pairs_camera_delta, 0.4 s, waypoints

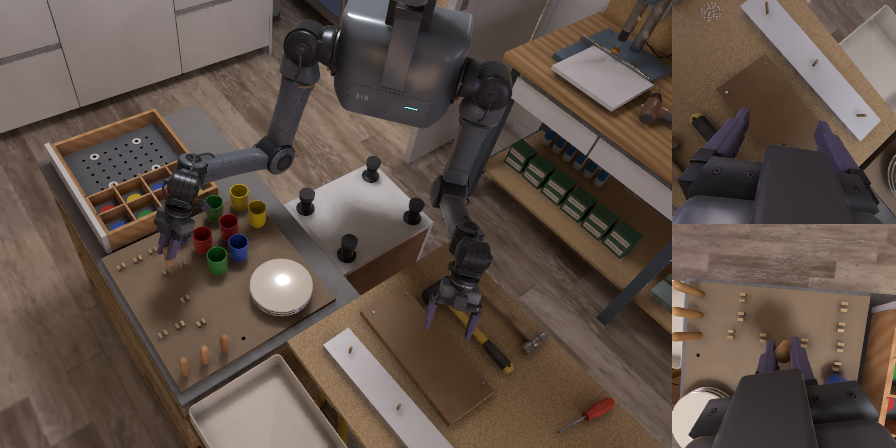R -450 75 1508, -34 81 47, -80 -52 31, 21. L 279 261 1410, -21 91 36, -97 -25 5, 94. Camera 1443, 11 -62 -78

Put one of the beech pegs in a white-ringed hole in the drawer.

R: position x=-107 y=-90 z=+56 rotation rx=-1.5 ry=+8.8 rz=+11.5 grip=-21 | L: position x=+0 y=+0 z=+0
